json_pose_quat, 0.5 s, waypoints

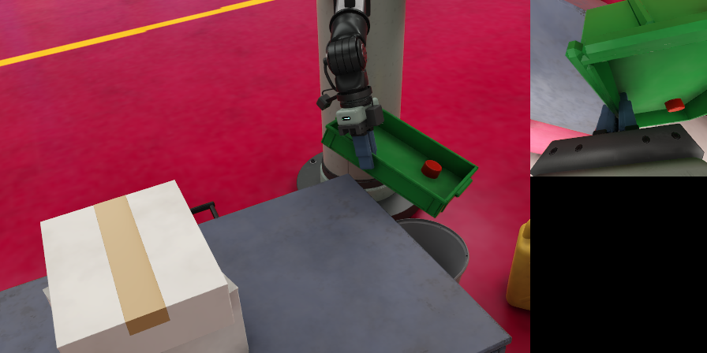R 753 22 644, 29 20 -93, -87 46 -18, 9. Camera 1712 13 1307, -79 -17 -58, -14 98 -10
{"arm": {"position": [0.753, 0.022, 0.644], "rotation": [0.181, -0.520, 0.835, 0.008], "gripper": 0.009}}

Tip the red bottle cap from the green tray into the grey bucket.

{"arm": {"position": [0.702, 0.082, 0.595], "rotation": [0.062, -0.591, 0.786, -0.169], "gripper": 0.000}}
